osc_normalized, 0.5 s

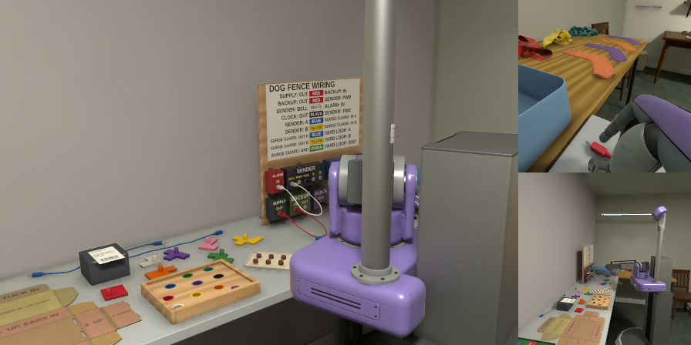R 228 -812 57, -5 -56 -83, -99 13 -3, 8, tips 15 29 122, 15 67 123, 6 36 87, -8 32 78, -19 33 71. Base. Camera -415 926 626, 63 -74 -22, -77 -64 -3

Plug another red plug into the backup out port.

[-0.141, -0.021, -0.237, 0.000, 0.000, 0.000, 0.84, 0.000, 0.000, 0.000, 0.000, 0.000, 0.000, 0.000, 0.000, 0.000, 0.000, 0.000, 0.000, 0.000, 0.000, 0.000, 0.000, 0.000, 0.000]
